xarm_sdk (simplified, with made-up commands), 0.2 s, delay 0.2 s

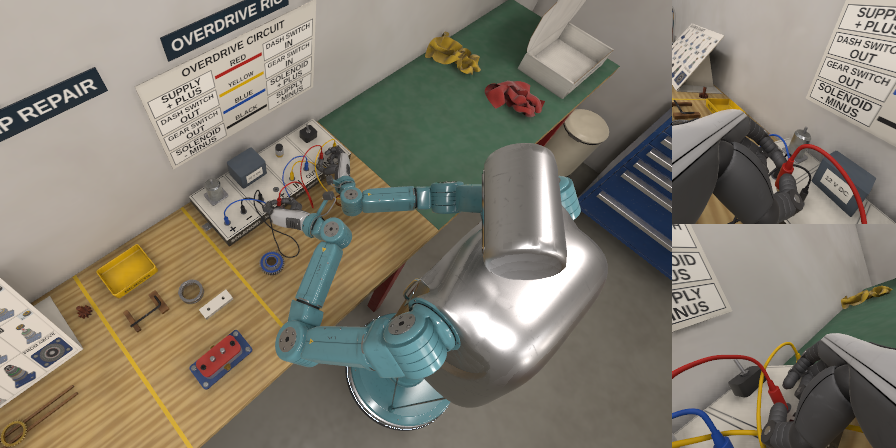R 668 -95 60, 92 16 -37, 23 -96 16, 11, tips 17 28 107, 18 65 108, 6 44 74. L 579 155 155, 81 -34 -47, -42 -91 -6, 2, tips 17 -34 106, 18 -58 108, 7 -45 63. Base. Camera 75 499 1141, 30 -37 -88, -68 -73 8
right.set_servo_cartesian([667.6, -95.0, 59.7, 157.1, -66.4, 34.6])
right.set_gripper_position(94)
right.move_thumb(16.6, 28.4, 106.5)
right.move_index(17.5, 64.5, 107.7)
right.move_middle(6.2, 43.6, 74.2)
left.set_servo_cartesian([579.0, 155.3, 155.4, -172.9, -61.8, -30.9])
left.set_gripper_position(20)
left.move_thumb(17.0, -34.1, 106.4)
left.move_index(18.4, -57.8, 107.6)
left.move_middle(6.7, -45.1, 62.8)
base.move(0.0, 0.0, 0.0)

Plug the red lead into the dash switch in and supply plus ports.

right.set_servo_cartesian([629.7, -108.5, 123.6, 150.9, -59.9, 47.3])
right.set_gripper_position(118)
right.move_thumb(17.6, 26.8, 106.5)
right.move_index(17.5, 66.5, 107.7)
right.move_middle(6.1, 43.1, 73.9)
left.set_servo_cartesian([589.3, 145.4, 151.1, -174.7, -60.3, -28.4])
left.set_gripper_position(0)
left.move_thumb(17.3, -40.5, 103.5)
left.move_index(19.5, -51.6, 104.3)
left.move_middle(6.7, -45.2, 62.7)
base.move(0.0, -0.2, 0.0)
